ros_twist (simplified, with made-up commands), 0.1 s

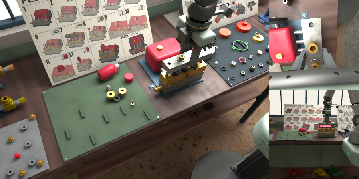R 211 -355 135, -1 -1 -100, 0 100 -1, 40. Camera 587 5 621, -28 -53 -80, -89 45 1

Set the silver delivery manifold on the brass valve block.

twist: {linear: {x: 0.001, y: 0.000, z: -0.057}, angular: {x: 0.00, y: 0.00, z: 0.00}}
gripper: {position: 0.031}
